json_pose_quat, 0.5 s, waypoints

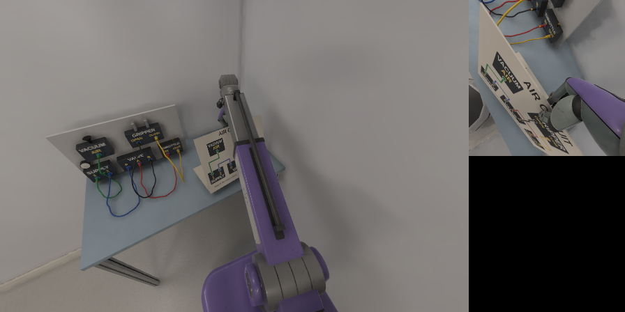R 660 -90 269, -46 -32 -83, 70 45 -56, 0, tips 16 42 122, 22 55 121, 3 51 123, -12 49 119, -28 51 106. Base. Camera 31 141 775, 65 -26 -72, -37 -93 0
{"arm": {"position": [0.660, -0.090, 0.269], "rotation": [0.132, -0.458, -0.840, 0.260], "gripper": 0.000, "thumb": [0.016, 0.042, 0.122], "index": [0.022, 0.055, 0.121], "middle": [0.003, 0.051, 0.123], "ring": [-0.012, 0.049, 0.119], "little": [-0.028, 0.051, 0.106]}, "base": [0.000, 0.000, 0.000]}

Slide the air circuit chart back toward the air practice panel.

{"arm": {"position": [0.653, -0.089, 0.269], "rotation": [0.135, -0.459, -0.838, 0.261], "thumb": [0.020, 0.080, 0.096], "index": [0.019, 0.035, 0.113], "middle": [0.005, 0.038, 0.116], "ring": [-0.012, 0.050, 0.119], "little": [-0.028, 0.051, 0.107]}}
